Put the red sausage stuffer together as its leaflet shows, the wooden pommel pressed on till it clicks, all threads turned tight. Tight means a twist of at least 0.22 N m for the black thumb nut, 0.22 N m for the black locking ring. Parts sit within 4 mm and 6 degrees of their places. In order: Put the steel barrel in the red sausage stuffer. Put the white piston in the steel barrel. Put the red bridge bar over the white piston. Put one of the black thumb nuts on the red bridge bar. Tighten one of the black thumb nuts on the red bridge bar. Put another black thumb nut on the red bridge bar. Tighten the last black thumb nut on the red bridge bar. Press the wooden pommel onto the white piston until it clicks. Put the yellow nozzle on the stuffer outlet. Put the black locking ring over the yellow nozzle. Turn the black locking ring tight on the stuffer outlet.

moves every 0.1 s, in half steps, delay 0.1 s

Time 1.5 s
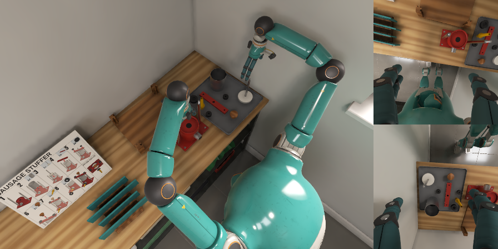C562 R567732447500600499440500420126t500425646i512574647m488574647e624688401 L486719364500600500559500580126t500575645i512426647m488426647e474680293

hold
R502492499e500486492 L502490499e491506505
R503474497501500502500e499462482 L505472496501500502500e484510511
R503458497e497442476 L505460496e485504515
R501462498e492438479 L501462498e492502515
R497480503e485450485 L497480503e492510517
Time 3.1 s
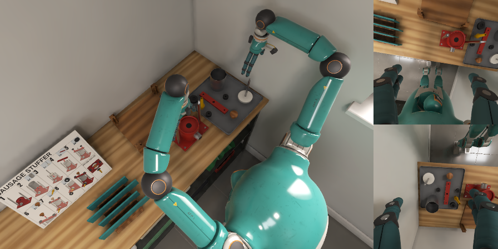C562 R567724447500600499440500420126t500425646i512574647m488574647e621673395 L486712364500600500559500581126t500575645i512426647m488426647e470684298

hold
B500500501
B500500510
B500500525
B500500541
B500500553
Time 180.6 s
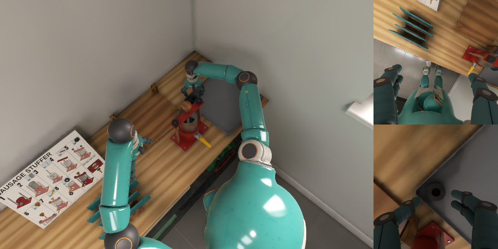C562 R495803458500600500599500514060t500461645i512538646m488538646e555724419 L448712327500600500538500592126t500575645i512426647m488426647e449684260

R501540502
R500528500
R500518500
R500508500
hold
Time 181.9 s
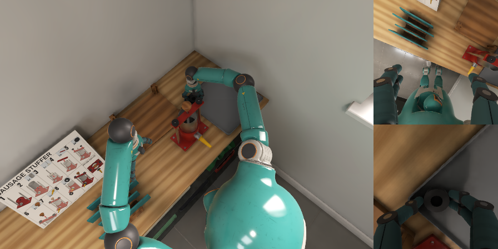C562 R495813458500600500599500515047t500468645i512532646m488532646e553728419 L448712327500600500538500592126t500575645i512426647m488426647e449684260

Rt500501500i500500501m500500501
Rt500506499i500496500m500496500
Rt500512497i500491498m500491498
Rt500517496i500487497m500487497
R500494500t500515496
R500486500t500517495i500486497m500487497
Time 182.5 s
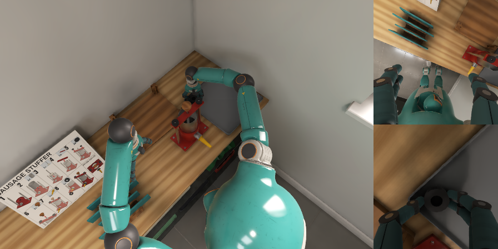C562 R495813458500600500599500515042t500470645i512530646m488530646e553728419 L448712327500600500538500592126t500575645i512426647m488426647e449684260

R500470500
R500458500m500487497
R500452500
R500456500
R500466500
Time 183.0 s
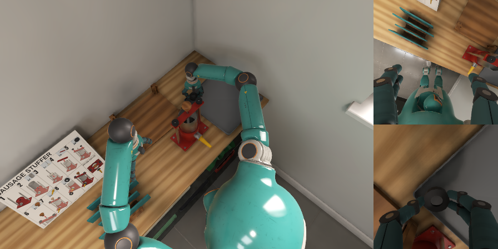C562 R495804458500600501599500515042t500471645i512530646m488530646e555724419 L448712327500600500538500592126t500575645i512426647m488426647e449684260

R500480500
R500492500
hold
hold
B499502498
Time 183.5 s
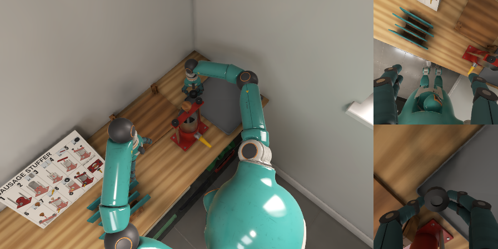C562 R495799458500600500599500515042t500471645i512530646m488530646e556723419 L448712327500600500538500592126t500575645i512426647m488426647e449684260

B498506493
R499498498 B497512486
B496518478
B494524471
B493528466
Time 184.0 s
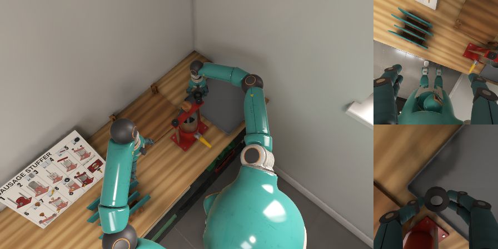C562 R503799455500600500600500510042t500471645i512529646m488530646e561723414 L450712326500600499543500590126t500575645i512426647m488426647e447684259

B492531462
B491534459
B491535457
B492535458
B492533460
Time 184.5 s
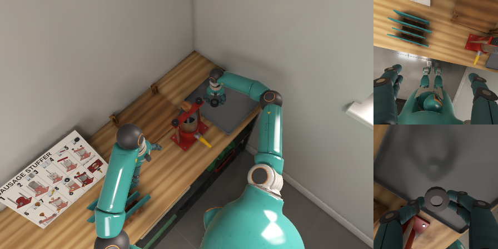C562 R527799441500600500600500494042t500471645i512529646m488530646e577723392 L455712322500600500556500583126t500575645i512426647m488426647e442684256

B492531462
B493527466
B494523472
B496517478
B497512485
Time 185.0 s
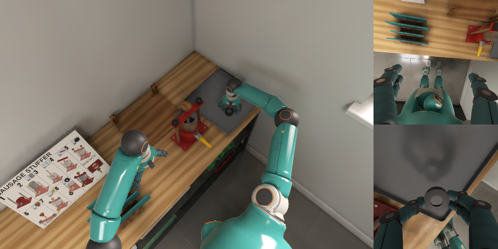C562 R545799426500600500598500481042t500471645i512529646m488530646e590722371 L459712318500600500566500575126t500575645i512426647m488426647e437684254

B498506493
hold
hold
hold
R500500500
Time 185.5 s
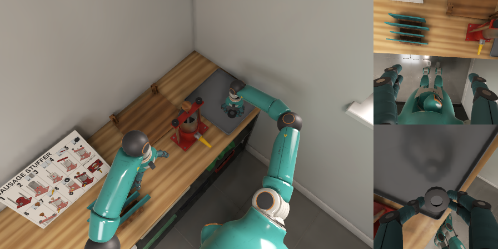C562 R548799424500600500598500480042t500471645i512529646m488530646e592722366 L459712318500600500568500573126t500575645i512426647m488426647e436684254

hold
hold
hold
R501500496496508499500
R500498492491520496500
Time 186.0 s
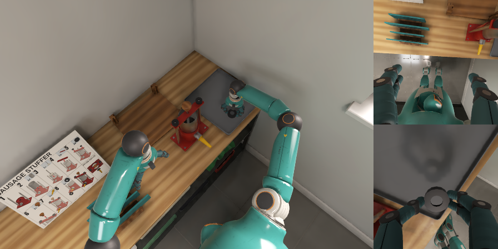C562 R548799424500600500598500479042t500471645i512529646m488530646e592722366 L459712317500600500568500573126t500575645i512426647m488426647e436684254

R500496484484536494500
R501494475479552491500
R501494468471564487500
R503494466467572486500
R502494464467576486500
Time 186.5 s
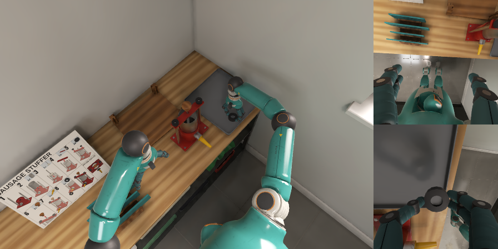C562 R548798417504598479578484439042t500471645i512529646m488530646e587725368 L459712317500600500568500573126t500575645i512426647m488426647e436684254

R504492463467576486500
R504492463467576486500
R504494463467578486500
R506494463465578487500
R506492463465576487500
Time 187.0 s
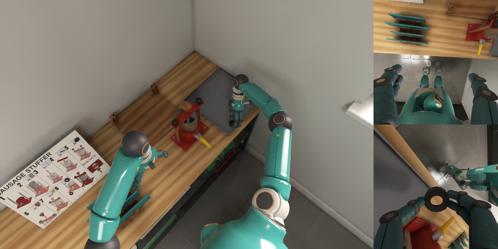C562 R549795407489587451516453413042t500471645i512529646m488530646e585728369 L459712317500600500568500573126t500575645i512426647m488426647e436684254

R506492461467576486500
R506494461467576486500
R506494461468576488500
R506492461468576488500
R506492461468576490500
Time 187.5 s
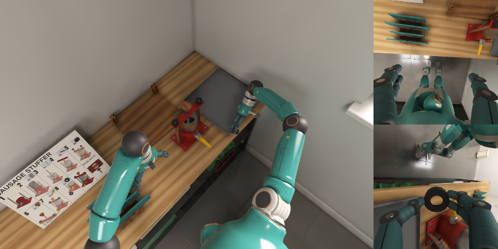C562 R550793396460573444454431444042t500471645i512529646m488530646e598725364 L459712317500600500568500573126t500575645i512426647m488426647e436684254

R501496460467576493500
R495500460466574499500
R489504461470574504500
R483506463470572513500
R477510463472570520500
